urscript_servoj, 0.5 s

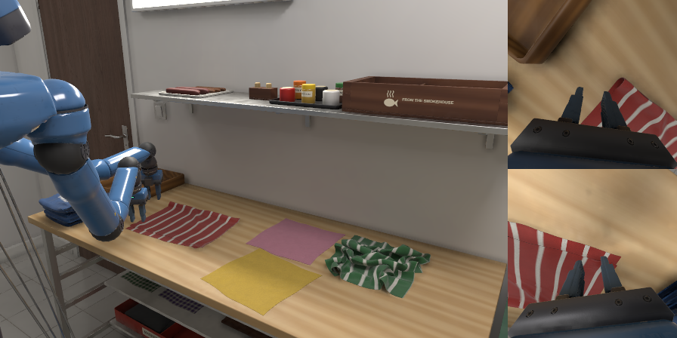R joints -34 30 84 -1 -106 3, 536 92 62, 13 6 -99, -51 86 -1, 32. L joints -2 51 46 -6 -88 -147, 737 211 62, 15 9 -98, 51 -86 -1, 35. Torso joints 640. Base. Camera -459 -1098 724, 80 52 -30, 54 -84 -2
servoj([-0.6008, 0.5251, 1.4634, -0.0181, -1.8477, 0.0536]) # right
rq_move(167) # right
servoj([-0.0417, 0.8842, 0.8022, -0.1013, -1.5374, -2.5739]) # left
rq_move(161) # left
set_torso([0.640])
set_base([0.000, 0.000, 0.0000])

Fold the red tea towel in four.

servoj([-0.5997, 0.5248, 1.4621, -0.0174, -1.8466, 0.0529]) # right
servoj([-0.0423, 0.8858, 0.7975, -0.1018, -1.5348, -2.5731]) # left
set_base([0.020, 0.051, -0.1656])
